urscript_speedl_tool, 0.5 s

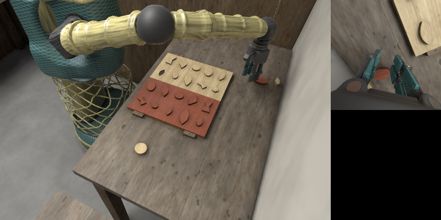R 395 780 834, 1 100 -7, -34 7 94, 36. Base. Camera 852, 0 78 62, 100 0 0

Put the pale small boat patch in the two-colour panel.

speedl(in_tool([-0.114, -0.030, 0.008, 0.04, -0.03, -0.70]), a=5)
rq_move(173)
set_base([0.000, 0.000, 0.000])
